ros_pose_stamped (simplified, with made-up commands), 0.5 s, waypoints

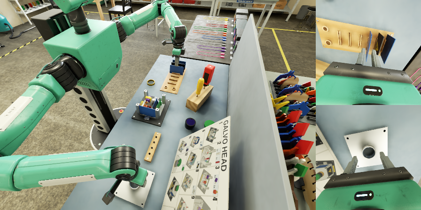R 516 -484 48, 0 1 -100, -100 0 0, 70. L 487 282 97, 1 0 -100, 0 100 0, 20. Base. Camera 669 -586 666, -24 61 -75, 94 33 -3
right_pose: {position: {x: 0.5162, y: -0.4838, z: 0.0477}, orientation: {x: -0.706, y: 0.709, z: 0.002, w: 0.003}}
right_gripper: {position: 0.0701}
left_pose: {position: {x: 0.4867, y: 0.2822, z: 0.0973}, orientation: {x: 0.001, y: 1.000, z: -0.001, w: 0.003}}
left_gripper: {position: 0.0199}
base: {forward: 0.0000, left: 0.0000, turn_left: 0.000}

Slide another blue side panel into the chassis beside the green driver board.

right_pose: {position: {x: 0.5161, y: -0.4837, z: 0.0479}, orientation: {x: -0.706, y: 0.709, z: 0.002, w: 0.003}}
left_pose: {position: {x: 0.4867, y: 0.2820, z: 0.0702}, orientation: {x: 0.001, y: 1.000, z: -0.001, w: 0.003}}
base: {forward: 0.0000, left: 0.0001, turn_left: 0.000}
